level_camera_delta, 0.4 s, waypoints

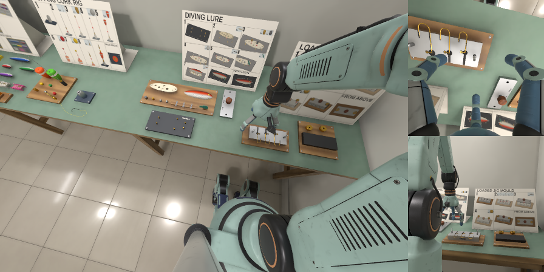R 224 528 271, 0 100 -1, -86 1 51, 116, tips 0 -66 146, 57 33 147, -56 33 147. Base. Camera 624, 0 93 36, 100 0 0

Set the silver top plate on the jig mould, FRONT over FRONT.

R463500565501569500471t500510500i484491500m516491500 B500500500
